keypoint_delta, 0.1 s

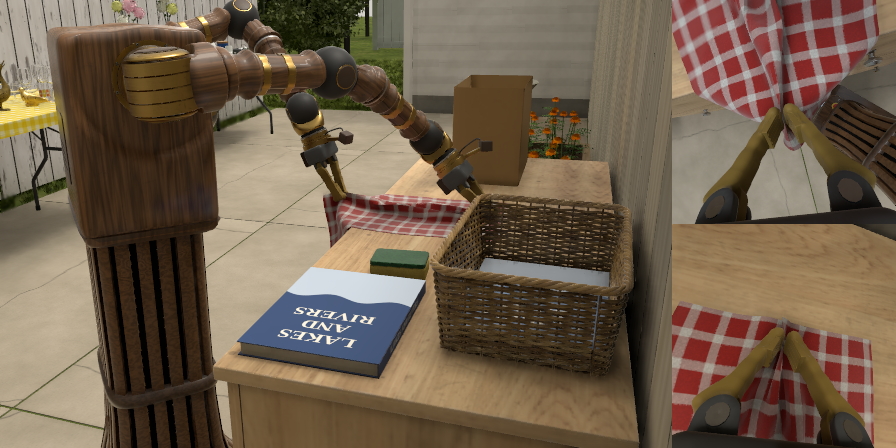R 315 442 1340, 63 74 -24, -35 0 -94, 2. L -2 427 1455, 38 91 -15, -36 0 -93, 2. Camera 1279, -1 32 95, 100 3 0

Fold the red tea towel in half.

R500502499501500505498500496 L501500500497500496501500505
